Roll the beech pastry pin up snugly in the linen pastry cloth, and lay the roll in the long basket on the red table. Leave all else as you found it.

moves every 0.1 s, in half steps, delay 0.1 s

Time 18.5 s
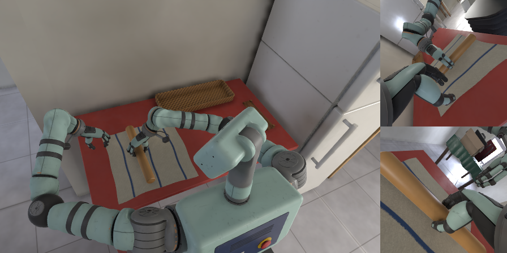C549 R466730398500600500409500459032t512516604i518560605m504561605e558694410 L429711390502600501409502460031t512482604i518439605m504438606e416684313

hold
hold
R500512500500504500500
R498526500502506500500
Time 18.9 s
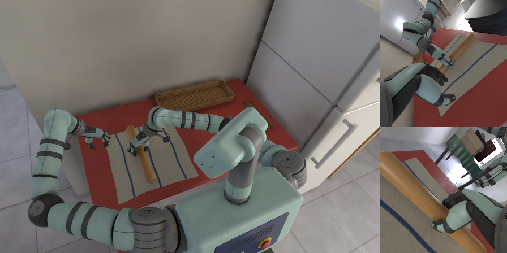C549 R466730398500600500409500459032t512516604i518560605m504561605e559695410 L429711390502600501409502460031t512482604i518439605m504438606e416684313

R498526500
R500518500t502520495i499488497
R502508499
hold
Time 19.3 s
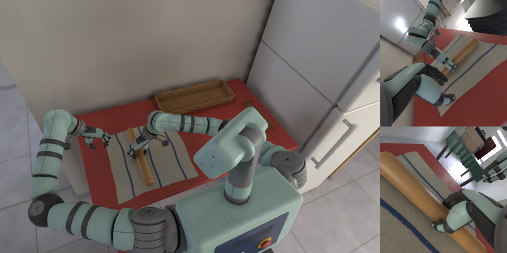C549 R465736398500600501408501461032t512516604i518560605m504561605e558698409 L429711390502600501409502460031t512482604i518439605m504438606e416684313

hold
hold
R502498499t501510498i500494499m500496499
Rt500499500i500499500m500499500
Ri500501500m500501500
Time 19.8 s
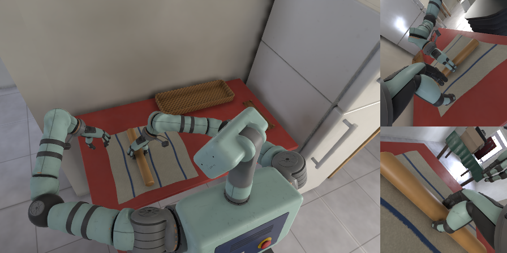C549 R465736398500600501408501461032t512516604i518560605m504561605e558698409 L429711390502600501409502460031t512482604i518439605m504438606e416684313

R504496499t500499500i500502500m500502500
Rt500499500i500503500m500503500
Rt500498500i500503500m500503500
Rt500492500i500509500m500508500
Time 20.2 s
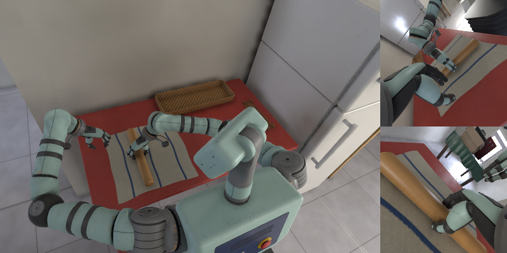C549 R465736398500600501408501461038t512514604i518564605m504564606e558698409 L429711390502600501409502460031t512482604i518439605m504438606e416684313

Rm500508500
Rt501495500
hold
hold
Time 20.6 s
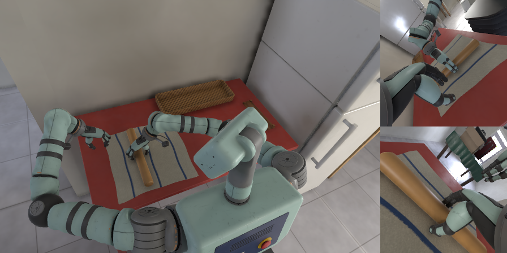C549 R465736398500600501408501461052t513507604i518571605m504572606e558698409 L429711390502600501409502460031t512482604i518439605m504438606e416684313

hold
R502482499m499500500
R502458499
R501442494
R500440485
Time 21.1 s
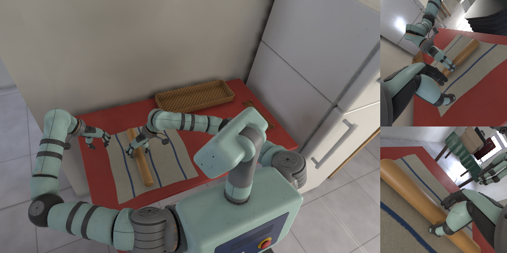C549 R465729398500600501408501461052t513507604i518572605m503572606e558694410 L429711390502600501409502460031t512482604i518439605m504438606e416684313

R492452465500500502500 L506500510
R485476438 L507510529
R478492418498500501500 L507520551
R476496409498498501500 L509526568
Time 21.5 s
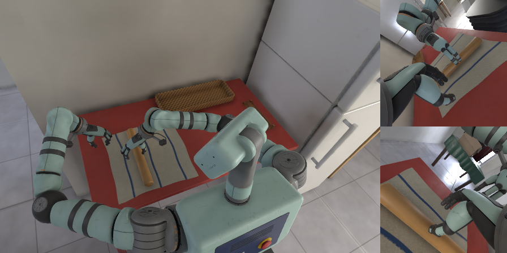C549 R461723386500600501408500461052t513507604i518572605m503572606e553691408 L430713396502600500409502460031t512482604i518439605m504438606e418686320

R475496405498498501500 L511530577
R477496405 L511534579
R482504419500498502500 L510542565
R486518443 L508550539
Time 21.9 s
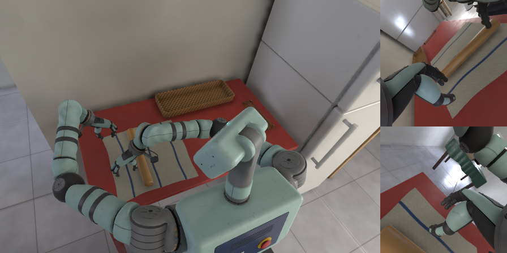C549 R456724366499600500408499460052t513507604i518572605m503572606e545690401 L431722412503600500408502460031t512482604i518439605m504438606e426689336

R492530467 L504548516
R500534485500500502500 L503538503
R503526497 L502522499502498500500
L502506499
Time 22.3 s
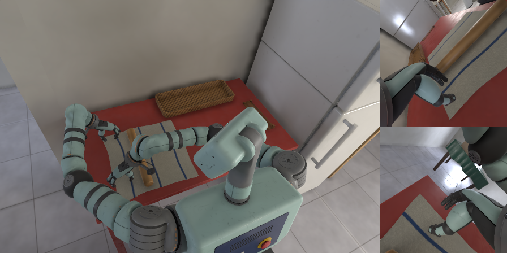C549 R454731362498600500409498459052t513507604i518572605m503572606e544695398 L431731415502600501409502459031t512482604i518439605m504438606e428693338

hold
R502496499
hold
R502502499t500506500i500495500m500495500 L502500499
R504508499i500490500 L502508499
